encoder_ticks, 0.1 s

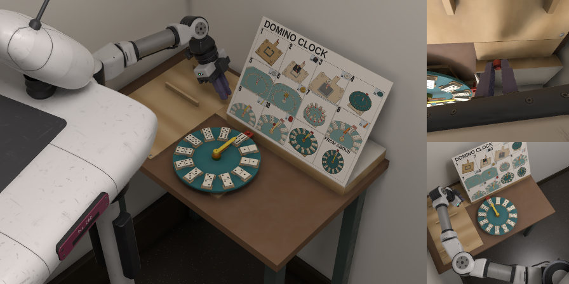R joints -42 88 94 67 66 76 71, 870 1 56, 0 -44 -90, 100 -2 1, 13. Torso joints 628. Base. Camera -527 -735 1422, 62 35 -70, 47 -88 -2
1568,3045,3113,2807,2804,2911,2854,13,628,0,0,2048

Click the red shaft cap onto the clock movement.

1462,3065,3109,2966,2803,2902,2801,0,628,0,0,2048
